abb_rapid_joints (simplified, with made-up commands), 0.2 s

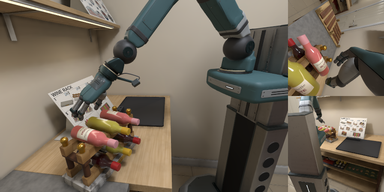R joints -12 38 100 -3 -51, 693 123 254, 39 -39 -83, 63 77 -7, 54, tips 15 13 124, 21 81 126, 4 81 125. Torso joints 772. Base. Camera 561 595 462, -12 -93 -34, -99 15 -4
MoveAbsJ [-12.4,37.6,100.1,-2.7,-51.0], v10, fine, tool0;
g_MoveTo 53.6;
Set_thumb [15.3,12.6,124.5];
Set_index [20.9,81.3,125.6];
Set_middle [4.1,81.0,125.3];
Set_torso [771.8];
Set_base [0.0,0.0,0.0];

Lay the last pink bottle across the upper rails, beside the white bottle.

MoveAbsJ [-10.9,36.4,96.8,8.3,-45.6], v300, fine, tool0;
g_MoveTo 53.4;
Set_thumb [14.6,12.5,124.5];
Set_index [20.8,81.2,125.6];
Set_middle [4.6,81.4,125.2];
